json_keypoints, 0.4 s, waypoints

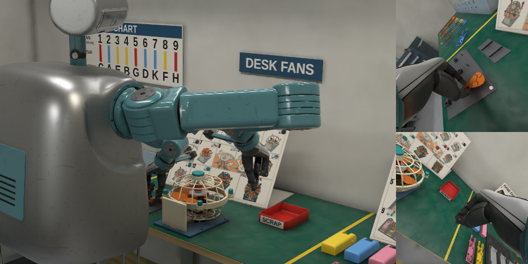R 418 -252 992, 0 0 -100, 100 0 0, 0, tips 12 43 124, 19 50 125, 6 45 64. L 477 193 833, -1 0 -100, 6 -100 0, 5, tips 15 -32 124, 15 -61 125, 6 -44 75. Base. Camera -754 -1112 1478, 72 65 -23, 67 -74 1
{"right": {"points": [418.4, -251.9, 1112.0, 408.4, -251.9, 992.0, 428.4, -251.9, 992.0], "thumb": [12.4, 43.3, 124.0], "index": [19.4, 49.9, 125.3], "middle": [6.5, 45.0, 64.1]}, "left": {"points": [478.0, 193.4, 953.1, 478.1, 180.9, 833.1, 476.6, 205.9, 833.1], "thumb": [15.1, -32.3, 124.4], "index": [15.5, -61.0, 125.2], "middle": [6.0, -43.5, 74.6]}, "base": [0.0, 0.0, 0.000]}

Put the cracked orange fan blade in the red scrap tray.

{"right": {"points": [418.6, -252.0, 1111.9, 408.4, -251.9, 991.9, 428.4, -251.9, 991.9], "thumb": [16.3, 56.9, 118.9], "index": [19.4, 36.4, 119.4], "middle": [6.5, 45.0, 63.5]}, "left": {"points": [477.7, 193.5, 952.9, 477.9, 183.5, 832.9, 476.7, 203.4, 832.9], "thumb": [15.1, -38.3, 124.4], "index": [15.5, -57.0, 125.2], "middle": [6.0, -43.4, 74.0]}, "base": [0.0, 0.1, 0.000]}
